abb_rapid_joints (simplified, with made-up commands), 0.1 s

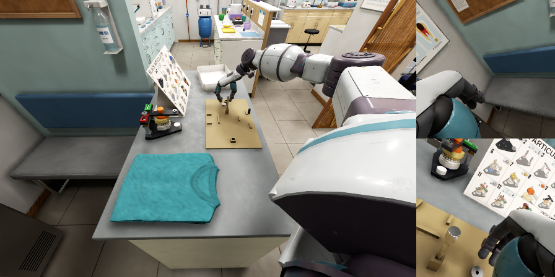R joints 90 79 -79 64 124 -58 -64, 667 -742 59, 0 -1 -100, 81 58 0, 33, tips 21 31 153, 34 85 154, 9 84 155. L joints 106 38 -45 106 61 -111 48, 721 175 467, 1 0 -100, -100 0 -1, 119, tips 22 14 152, 30 -130 154, 6 -130 154. Torso joints 484. Base. Head -47 45. Camera 169 -59 570, 48 -51 -71, -73 -68 0
T_ROB_R: MoveAbsJ [90.1,79.0,-78.8,63.9,124.2,-57.9,-64.0], v10, fine, tool0;
T_ROB_R: g_MoveTo 32.8;
T_ROB_R: Set_thumb [20.7,31.2,153.3];
T_ROB_R: Set_index [33.8,84.7,154.2];
T_ROB_R: Set_middle [8.6,84.3,154.6];
T_ROB_L: MoveAbsJ [106.4,38.5,-44.8,105.8,60.7,-110.7,48.5], v10, fine, tool0;
T_ROB_L: g_MoveTo 119.0;
T_ROB_L: Set_thumb [21.5,13.6,151.9];
T_ROB_L: Set_index [29.9,-129.6,153.6];
T_ROB_L: Set_middle [5.8,-130.1,154.5];
Set_torso [484.2];
Set_base [0.0,0.0,0.0];
Set_head [-46.8,45.5];

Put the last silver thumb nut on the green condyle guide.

T_ROB_R: MoveAbsJ [89.7,78.7,-78.9,63.8,124.3,-57.4,-64.2], v20, fine, tool0;
T_ROB_R: Set_thumb [20.6,31.1,153.1];
T_ROB_R: Set_index [33.8,84.5,154.1];
T_ROB_R: Set_middle [8.5,85.0,154.0];
